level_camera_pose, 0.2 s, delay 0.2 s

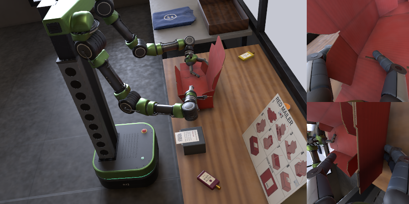R 65 1162 1275, 18 69 70, 6 71 -70, 114, tips 0 -62 145, 12 68 144, -12 70 144. L 150 1203 1575, 56 33 -76, -81 40 -42, 72, tips 0 45 146, 12 -44 146, -12 -44 147. Base. Camera 1235, -10 67 74, 99 15 0
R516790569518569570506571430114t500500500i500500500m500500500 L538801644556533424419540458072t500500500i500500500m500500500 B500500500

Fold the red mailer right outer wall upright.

R514780579518554582520580444101i500487503m500485503 L537802643556534424419541458083t500511499i500500501 B500500501
